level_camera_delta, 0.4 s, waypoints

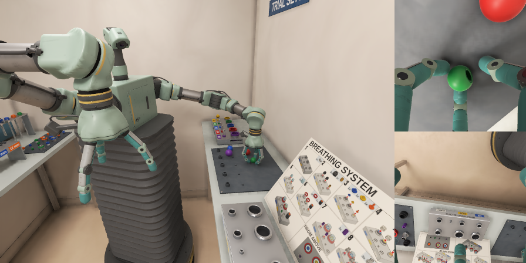R -196 246 380, 0 100 0, 31 0 95, 142, tips 0 -82 147, 71 41 147, -71 41 147. L 263 566 921, 0 100 0, 49 0 87, 37, tips 0 34 147, 20 -11 146, -20 -11 147. Base. Camera 583, -2 39 92, 100 5 0

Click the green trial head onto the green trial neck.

R500500500 L514499525500500500501t500500500i499500500m500500500 B500500500
